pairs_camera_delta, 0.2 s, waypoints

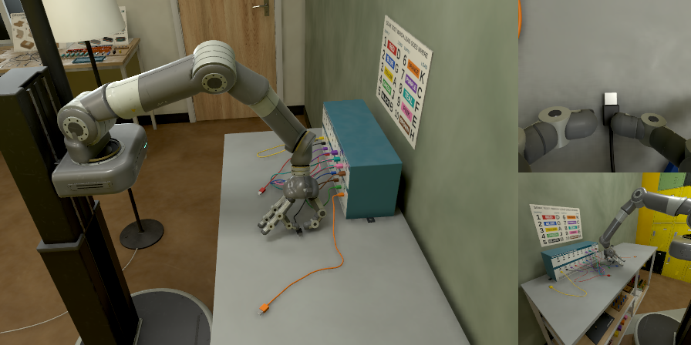R 135 179 1304, 3 99 16, -99 4 -10, 12, tips 0 -19 158, 30 121 160, 0 16 159, -30 124 157. Base. Camera 893, -5 -83 -55

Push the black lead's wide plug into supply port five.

position x=+1 y=+4 z=+4 grip=+2 thumb thumb_x=+0 thumb_y=+0 thumb_z=+0 index index_x=+0 index_y=+3 index_z=-3 middle middle_x=+0 middle_y=+1 middle_z=+1 ring ring_x=+0 ring_y=+0 ring_z=+0 | base forward=+0 left=+0 turn_left=+0.0
